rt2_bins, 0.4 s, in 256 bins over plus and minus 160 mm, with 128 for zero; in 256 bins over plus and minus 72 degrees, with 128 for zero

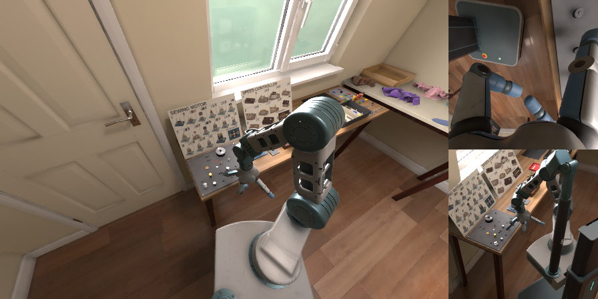R 362 35 790, -13 -17 -98, 80 -60 0, 12, tips 0 -16 127, 124 0 138, 0 16 128, -124 0 138. Base. Head -1 50. Camera 17 162 1496, 64 -1 -77, -1 -100 0

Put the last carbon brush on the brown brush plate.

0 131 133 133 130 126 129 233 128 127 128 128 128 128 128 129 128 128 128 128 128 128 128 128 128
